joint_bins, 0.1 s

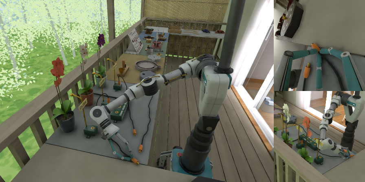R joints 77 -19 -100 22 -45 95 -117, 425 308 13, -73 36 -58, 52 -25 -81, 7, tips 0 -13 200, 8 3 201, -8 3 201. Torso joints 253. Base. Camera 318 805 757, 15 -83 -54, -98 -20 4

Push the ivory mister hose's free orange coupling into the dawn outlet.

129 130 129 132 128 127 131 0 128 128 128 127 127 128 129 127 128 128 128 128 128
